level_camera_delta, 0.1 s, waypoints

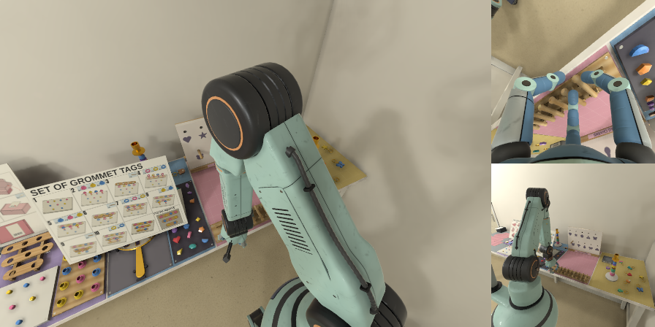R -47 723 287, -9 97 20, -71 -21 68, 29, tips 0 -22 147, 19 11 147, -19 11 147. Base. Head -25 47. Camera 1562, 0 73 68, 100 0 0

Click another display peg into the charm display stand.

R500507500500500501499t500501500i500500500m500500500 B500500500 E502500
